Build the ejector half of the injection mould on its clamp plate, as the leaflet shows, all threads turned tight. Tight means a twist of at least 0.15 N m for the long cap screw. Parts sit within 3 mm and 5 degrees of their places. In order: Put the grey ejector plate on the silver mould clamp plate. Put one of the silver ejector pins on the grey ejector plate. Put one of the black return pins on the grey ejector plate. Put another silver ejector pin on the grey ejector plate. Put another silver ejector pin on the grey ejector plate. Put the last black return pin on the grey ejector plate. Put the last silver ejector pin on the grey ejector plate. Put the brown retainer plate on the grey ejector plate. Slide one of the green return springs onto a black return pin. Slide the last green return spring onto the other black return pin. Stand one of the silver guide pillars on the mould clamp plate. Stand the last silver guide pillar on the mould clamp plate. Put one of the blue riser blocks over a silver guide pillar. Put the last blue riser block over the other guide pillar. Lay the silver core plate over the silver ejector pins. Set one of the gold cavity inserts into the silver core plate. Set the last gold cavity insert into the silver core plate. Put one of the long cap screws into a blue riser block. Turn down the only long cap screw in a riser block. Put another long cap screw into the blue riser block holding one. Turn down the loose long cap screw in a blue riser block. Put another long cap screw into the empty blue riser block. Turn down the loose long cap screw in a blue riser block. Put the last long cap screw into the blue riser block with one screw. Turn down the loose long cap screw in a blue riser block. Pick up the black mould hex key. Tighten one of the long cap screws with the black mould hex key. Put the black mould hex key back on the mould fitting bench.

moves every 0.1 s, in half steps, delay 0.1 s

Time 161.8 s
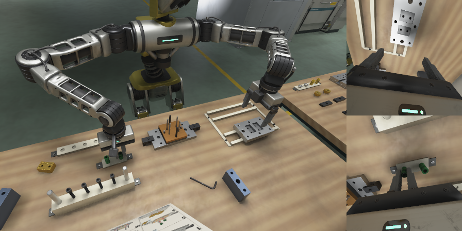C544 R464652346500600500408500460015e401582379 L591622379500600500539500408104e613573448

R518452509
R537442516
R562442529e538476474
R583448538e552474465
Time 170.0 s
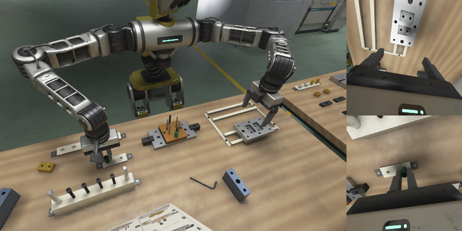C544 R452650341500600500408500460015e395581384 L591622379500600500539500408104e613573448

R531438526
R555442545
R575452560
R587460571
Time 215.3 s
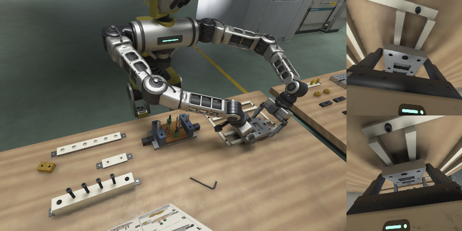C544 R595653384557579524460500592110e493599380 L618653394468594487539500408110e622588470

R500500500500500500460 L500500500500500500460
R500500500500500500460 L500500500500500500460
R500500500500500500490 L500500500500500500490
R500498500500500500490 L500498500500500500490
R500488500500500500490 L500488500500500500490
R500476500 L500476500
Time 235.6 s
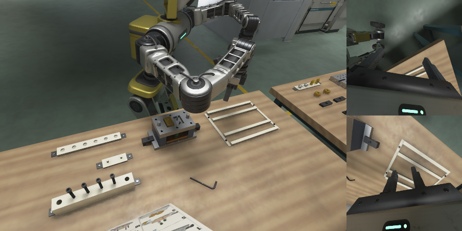C544 R572623409500600500536500593037e524580352 L599623487500600500593500463106e589570555

B500500585
B500500584
B500500582
B500500580
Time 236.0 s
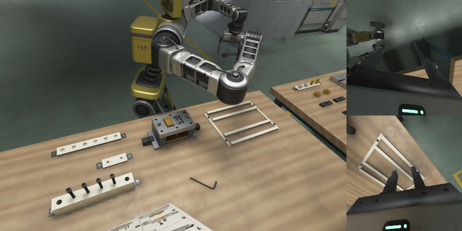C544 R585623430500600500512500599037e553580364 L592623513500600500599500488106e565570576

B500500577
B500500574
B500500570
B500500565
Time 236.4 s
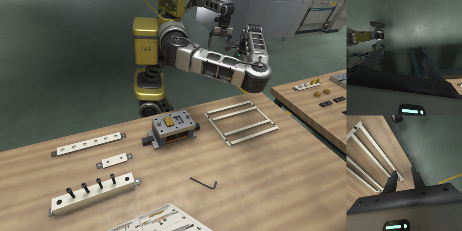C544 R592623455500600500486500599037e581580385 L579623536500600500599500513106e533570592

B500500560
B500500554
B500500549
L500498497 B500500543
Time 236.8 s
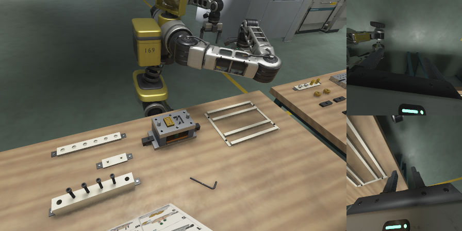C544 R594623471500600500470500595037e594580400 L567623550500600500596500529106e513570597

B500500537
L502500499 B500500530
B500500523
B500500516
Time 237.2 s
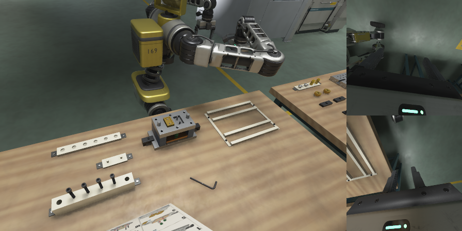C544 R593623481500600500461500592037e600580410 L559623556500600500593500538106e501569598

R500500497 L502500499 B500500509
B498500504
B491500503
B480500504
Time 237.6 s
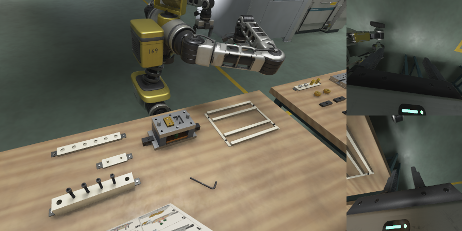C544 R593623482500600500460500592037e601580411 L558623557500600500592500539106e499569598

B468500507
B458500510
B449499512
B442499514
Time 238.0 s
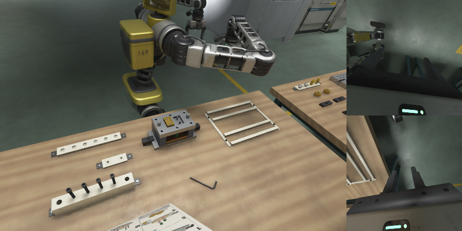C544 R577623477500600500457500590037e586580407 L540623551500600500591500542106e479569591

B436499515
B433499516
B433499516
B434499515
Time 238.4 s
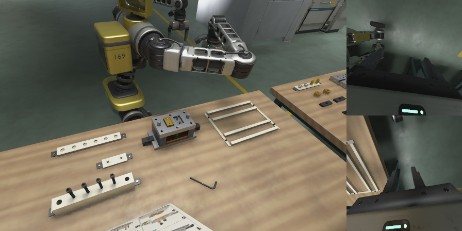C544 R551623469500600500453500588037e564580399 L510623540500600500589500546106e449569578

B438499514
B444499513
B452500512
B461500510
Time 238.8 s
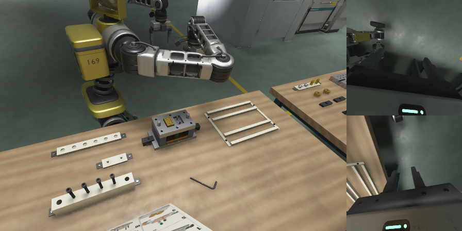C544 R531623461500600500450500587037e549580392 L488622531500600500587500549106e428569568

B471500507
B483500504
B493500500
B497500492
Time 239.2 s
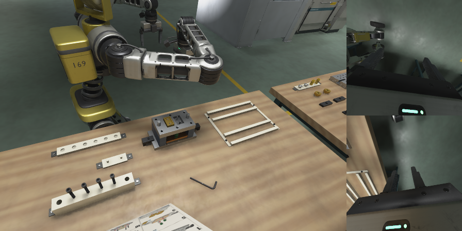C544 R521622457501600500448500586037e538580388 L477622526500600500586499551106e414569561

B495500480
B491500467
B486500455
R500500497 B482501445
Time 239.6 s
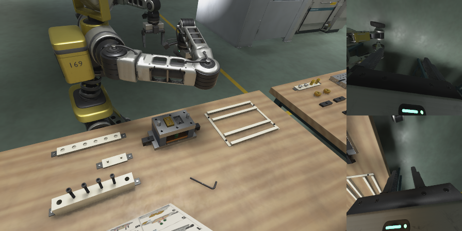C544 R521623449500600500455500589037e534580381 L482623521500600500589500545106e419569560

L500500497 B480501436
B478501429
L502500499 B477502424
B476502422
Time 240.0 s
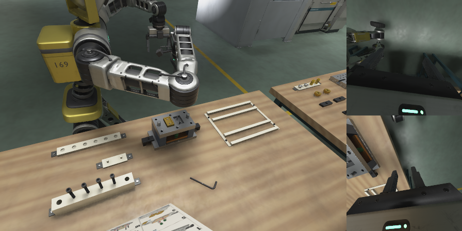C544 R514623425500600500473500596037e515580358 L490623504500600500596500526106e435569555

B477502422
B477501425
B479501429
B480501434
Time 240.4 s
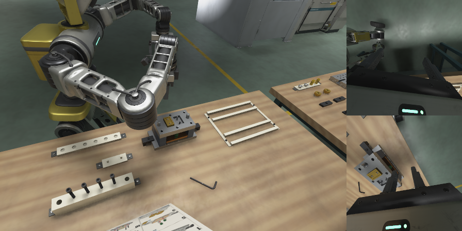C544 R499623398500600500498500600037e479580330 L495623481500600500600500501106e457569542

B483502442
B486501452
B489500464
L501500502 B493500476
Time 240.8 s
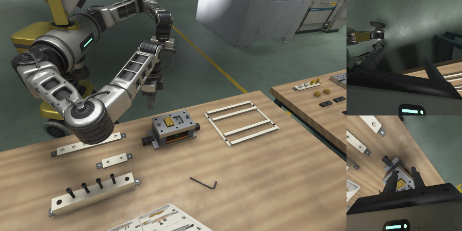C544 R488623385500600500513500599037e458580320 L496623467500600500599500487106e467569533

B497500489
R503500503 L501500504
hold
hold
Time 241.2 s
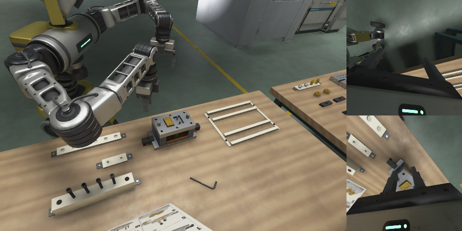C544 R486623383500600500514500599037e455580319 L496623465500600500599500485106e468569532

L499500498
hold
hold
R490502488500506500531
R477504472501514502500
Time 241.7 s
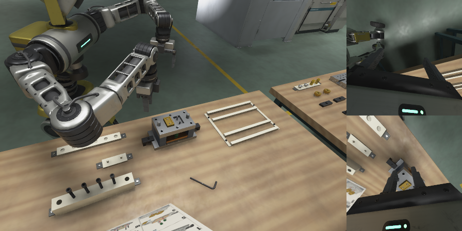C544 R486623383500600500515500599037e455580319 L496623465500600500599500485106e468569532

R461506455500522503500
R449506441500530503500
R438508427501538504500
R429510413502542506500
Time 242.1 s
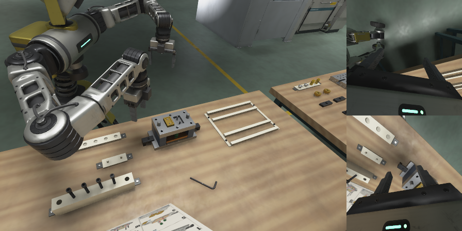C544 R475624370498600501537500593068e441581308 L496623465500600500599500485106e468569532

R424510407502546506500
R421510407501546504500
R423510408503546503500
R423512408504546505500
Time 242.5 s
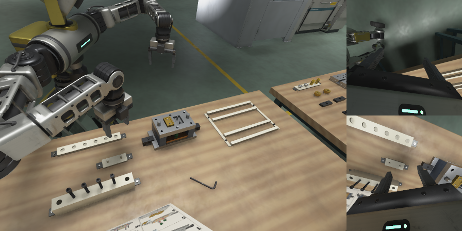C544 R459626351496600504566500576068e412581297 L496623465500600500599500485106e468569532

R423512408504548505500
R423512408504548505500
R421510407503546503500e349492533
R421510407503546503500
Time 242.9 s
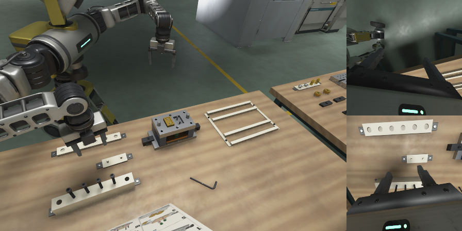C544 R442629331496600508587500549068e377578300 L496623465500600500599500485106e468569532

R424510407504546502500
R424512407505548503500
R424510407504548502500e416492558
R424510407503546503500e434498552
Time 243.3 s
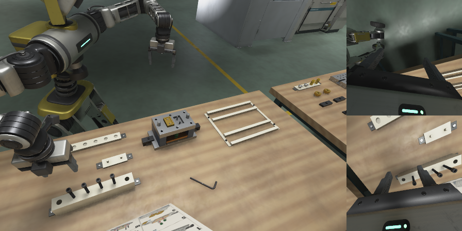C544 R428631314498599513598499520068e359577309 L496623465500600500599500485106e468569532

R424510407504546502500e447500546
R427512407504546502500e464498535
R427512407503546500500e470502530
R426510406503548500500e482502520
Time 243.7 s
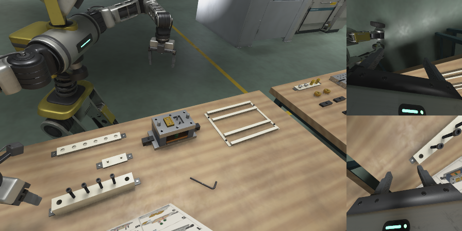C544 R411633295502599517599500486068e347577319 L496623465500600500599500485106e468570532

R430510402504550499500e495506504
R442512398504550499500e508508491
R465516394503552497500e529506469
R491518391503554497500e544514456
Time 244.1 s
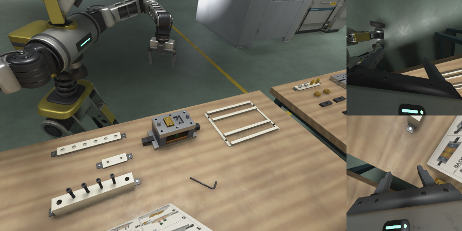C544 R396636271511598518584500446068e347578319 L496623465500600500599500485106e468570532

R527514390503554497500
R556518395503552497500
R574520404502548499500
R578524416500544497500
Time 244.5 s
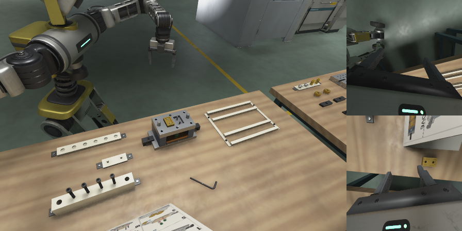C544 R403639251519597516562501421068e359580309 L496623465500600500599500485106e468569532

R568534434499534498500
R552542453499524498500
R531538472499512498500
R515528487499506498500
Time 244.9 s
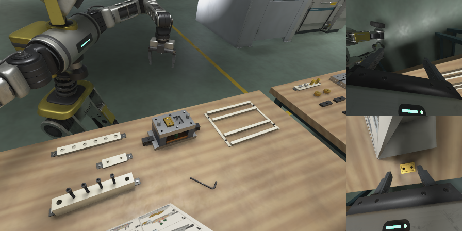C544 R414647239523597512542501409068e377582300 L496623465500600500599500485106e468569532

R505516496
hold
hold
hold
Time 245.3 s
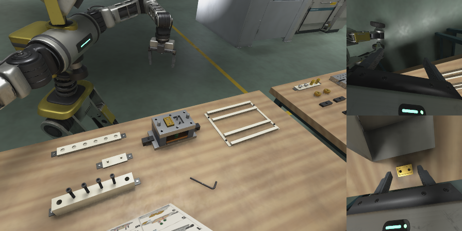C544 R415650238524597511541500409068e380583299 L496623465500600500599500485106e468569532

hold
R501510502
R501520502
R503522500
R502518499
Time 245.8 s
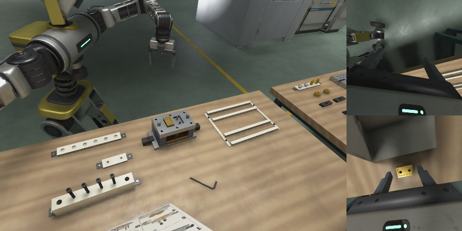C544 R415652238524597511541500409068e380583299 L496623465500600500599500485106e468569532

R502510499
R500504500498500501460
R500500500498500501460
R498500501500500500460
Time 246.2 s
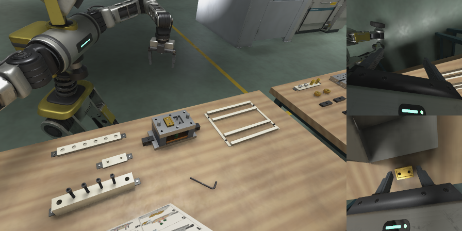C544 R416654238523597510541500409046e381583299 L496623465500600500599500485106e468569532

R500500500500500500490
R500498500500500500490
R498484501500498500490
R494466505500496500500e479500506
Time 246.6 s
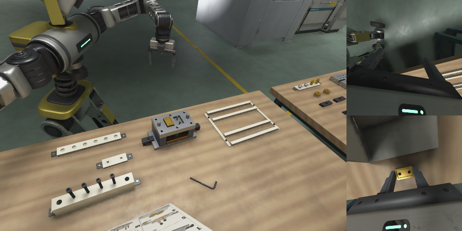C544 R416654238523597510541500409046e381583299 L496623465500600500599500485106e468569532

R481448515500490500500e462498510
R467434527502482499500e447494520
R448430540500472500500
R439434552500464500500
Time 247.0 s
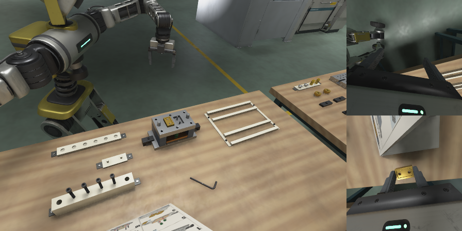C544 R411643242522597513550500413046e374582301 L496623465500600500599500485106e468569532

R451444563500458500500
R474454573502452499500
R510466585503446500500
R537474593503442500500e474498519
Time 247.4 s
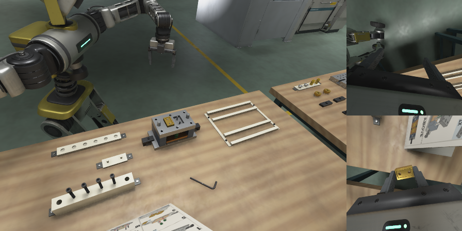C544 R402631256517597518575499434046e360579309 L496623465500600500599500485106e468569532

R563484596502442499500e489506506
R576490596502444499500
R583492595503444500500
R583494592503444500500
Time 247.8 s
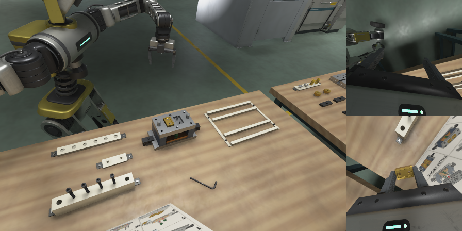C544 R417628278506597524597500475046e358578310 L496623465500600500599500485106e468569532

R585494591502444499500e541506474
R585494591502446499500e554512469
R583492589502446499500
R583492589502446499500
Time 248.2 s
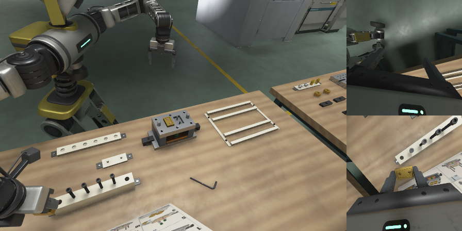C544 R433627295497597525600500510046e365579305 L496623465500600500599500485106e468570532

R581494589502446499500
R582494588500446500500
R582492588500446500500
R582492588501446502500
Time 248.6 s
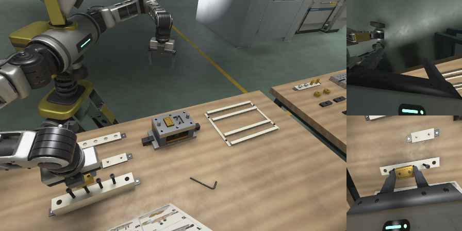C544 R453626315486597521585500553046e389580297 L496623465500600500599500485106e468569532

R581492586502448499500
R582494585502448499500
R582492585500446500500e630500517 Le500500500
R582492585500446500500
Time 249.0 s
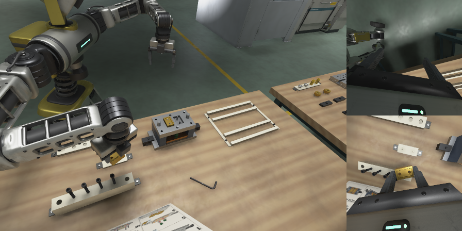C544 R468624331480597516562500578046e409581296 L496623465500600500599500485106e468569532

R582492585499448498500
R582494585502448499500
R584492587502446499500e614478567 Le500500500
R584492587502446499500e603458576
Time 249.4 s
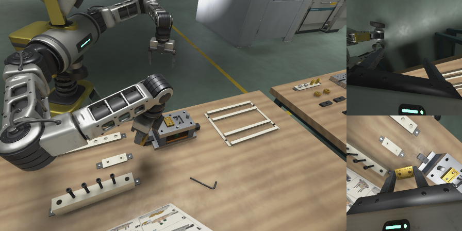C544 R486623349475596507527500596046e437581305 L496623465500600500599500485106e468569532

R585492585499446498500e599456590
R584492584499446498500e587460597
R583496582500448497500
R578502576502452499500
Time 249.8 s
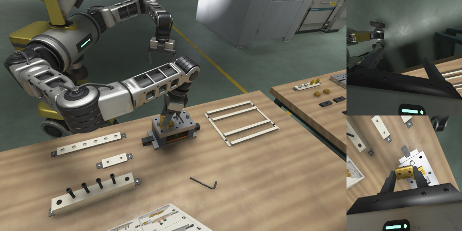C544 R504622367474596496487500599046e458572324 L496623465500600500599500485106e468569532

R563516562500460500500
R547528545499470498500
R527532524502484499500
R512528508502494499500
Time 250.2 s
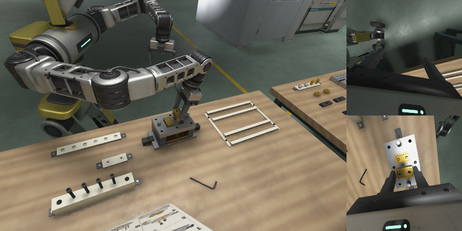C544 R516626380476596489461500592046e470573343 L496623465500600500599500485106e468569532

R503516500
hold
hold
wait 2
R502500499495500504500
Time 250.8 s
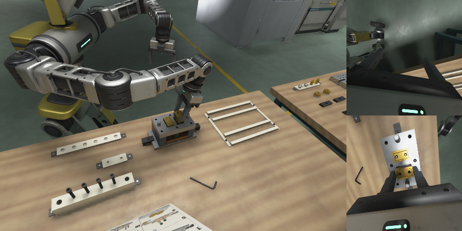C544 R517629380476597490460500592046e471575345 L496623465500600500599500485106e468569532

R499502498489500506500
R499504498488500507500
R499504498489500506500e507492525
R500504500493500504500
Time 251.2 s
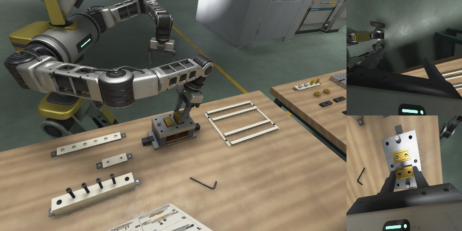C544 R517629380473595484460504592046e472575348 L496623465500600500599500485106e468569532

R500504500e503490510
R500504503
hold
R501500504
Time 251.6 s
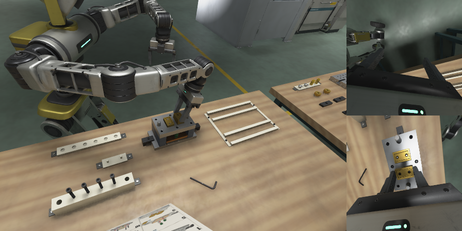C544 R517631380471594481460506591046e473573351 L496623465500600500599500485106e468570532

R502500506
R501500504503500500500
R503500503507500496500
R501502502512500493500
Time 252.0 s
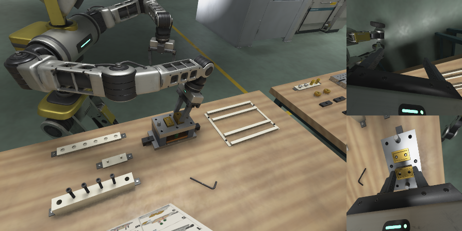C544 R517631380471594482460505591046e472574351 L496623465500600500599500485106e468570532

R500504500515500490500
R500502500512500493500
R502502499
hold
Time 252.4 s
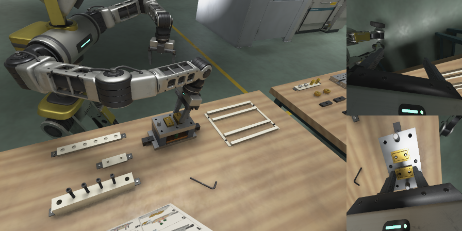C544 R517632380476597490460500592046e471574345 L496623465500600500599500485106e468570532

hold
hold
R500504500
R500508500
R502510499
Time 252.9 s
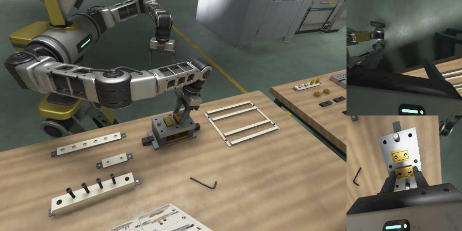C544 R517632380476597490460500592046e471574345 L496623465500600500599500485106e468570532

R502506499
R500504500
hold
hold
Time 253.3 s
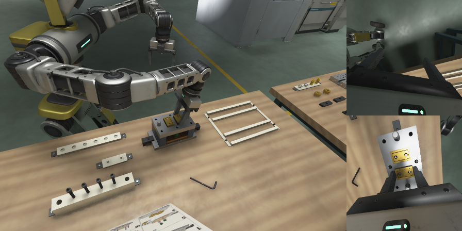C544 R517634380476597490460500592046e471575345 L496623465500600500599500485106e468570532

R500500500500500500510
R500500500500500500507
R500498500
R499486498
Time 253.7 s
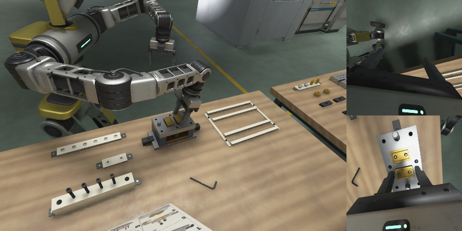C544 R517634380476597490460500592053e471575345 L496623465500600500599500485106e468570532

R496472495500496500500
R485460481500486497500
R474458465502476496472
R458468442503462495500
